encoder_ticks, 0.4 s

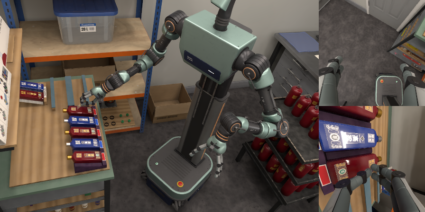R joints -9 23 99 -14 -48 48, 533 -449 129, 69 -40 -60, 52 -30 80, 0, tips 0 -8 145, 12 6 146, -12 5 146. L joints -10 41 137 32 -92 119, 421 310 252, 43 0 -90, 0 -100 0, 126, tips 0 75 145, 12 -74 147, -12 -74 147. Torso joints 825. Base. Camera 1190 547 1331, -58 -41 -71, -67 73 13
1949,2311,3178,1892,1499,2596,0,0,-8,145,12,6,146,-12,5,146,1930,2512,3605,2411,996,3398,126,0,75,145,12,-74,147,-12,-74,147,825,0,0,2048

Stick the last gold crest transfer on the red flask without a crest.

1983,2322,3142,1983,1455,2538,0,0,-1,141,12,0,144,-12,-1,144,1930,2511,3604,2411,996,3397,126,0,75,145,12,-74,147,-12,-74,147,825,0,0,2048
